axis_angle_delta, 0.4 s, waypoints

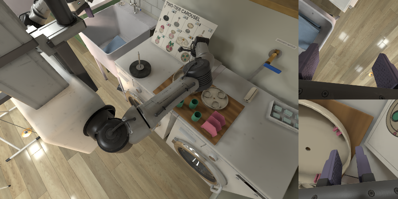R 691 -190 75, -2 4 -100, 91 42 0, 27. L 375 377 319, 7 -19 -98, -94 -34 0, 94. Base. Camera 37 -388 770, 35 31 -88, 64 -77 -2

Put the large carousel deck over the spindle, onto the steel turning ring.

right position: 0.2 -0.1 -4.7; rotation: -0.80 -0.46 -0.39 3.1
left position: 0.0 0.0 0.1
base: 0.0 0.0 0.0
